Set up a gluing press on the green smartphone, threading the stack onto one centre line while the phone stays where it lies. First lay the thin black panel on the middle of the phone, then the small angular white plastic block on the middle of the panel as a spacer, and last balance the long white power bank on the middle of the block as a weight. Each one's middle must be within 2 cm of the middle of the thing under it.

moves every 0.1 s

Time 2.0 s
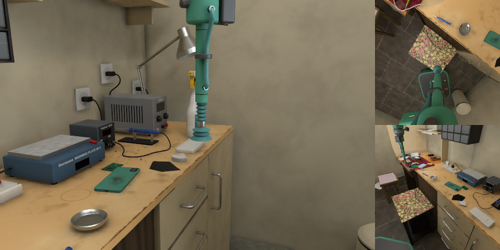C512 R505529359500600500457500590040e593415374

R500499500
R500500503
R499501509
R497503518
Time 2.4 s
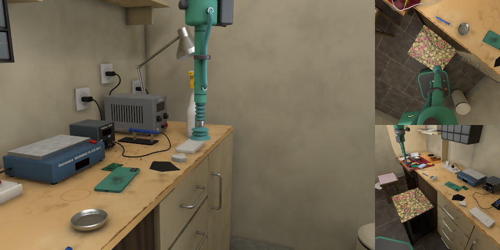C512 R505529361500600500457500590040e593415375

R494506528
R492509538
R490510547
R489511551
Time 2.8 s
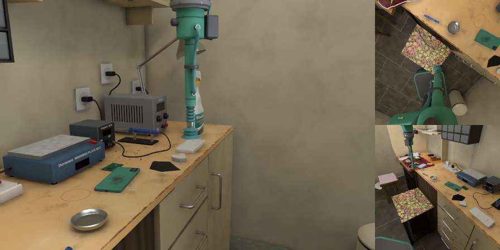C512 R501534379500600499457501590040e589417380

R489512552
R490512552
R489512552
R489513552
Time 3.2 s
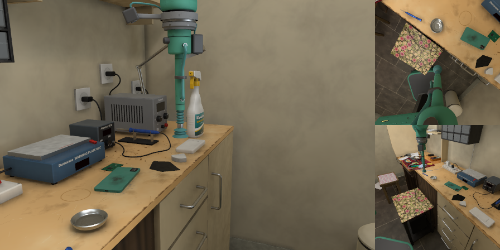C512 R496539399500600499457501590040e582421388

R489513552
R490513551
R490514551
R489515551
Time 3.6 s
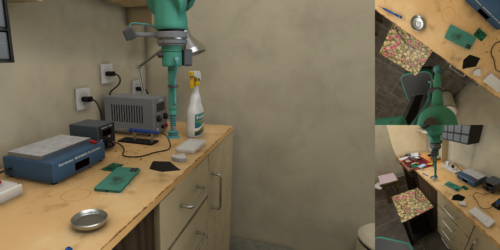C512 R490546425501600499457501590040e574428398

R489515551
R490516550
R490518550
R490519549
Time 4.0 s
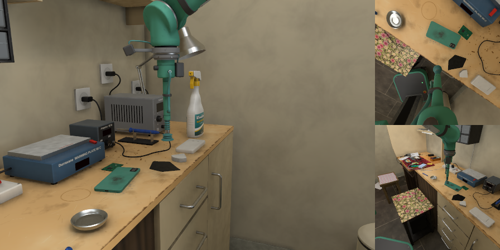C512 R485554447501600499457501590040e566438410

R490520547
R491521543
R493522536
R494520528
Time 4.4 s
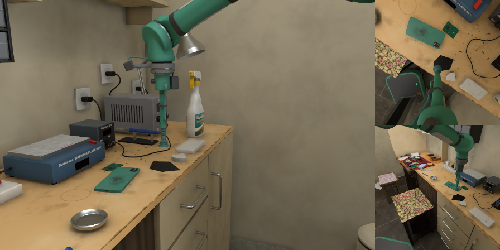C512 R481564465501600499457501590040e560451421

R496519519
R498515510
R500510504
R500505502
